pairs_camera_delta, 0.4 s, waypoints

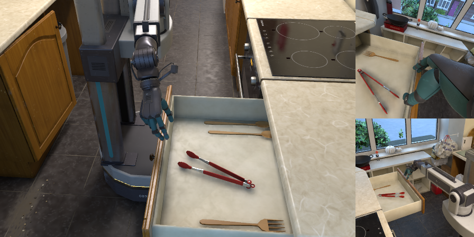R -34 29 1064, 41 74 53, -24 65 -72, 71, tips 15 5 122, 24 91 123, 6 91 123, -9 32 78, -18 32 70. Camera 893, 0 -78 -63

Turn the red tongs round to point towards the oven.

position x=+84 y=+29 z=+14 rotation rx=+1.2 ry=-0.8 rz=+11.3 grip=+1 thumb thumb_x=+0 thumb_y=-1 thumb_z=+0 index index_x=+0 index_y=+0 index_z=+0 middle middle_x=+0 middle_y=+0 middle_z=+0 ring ring_x=+0 ring_y=+1 ring_z=+0 little little_x=+1 little_y=+0 little_z=+0
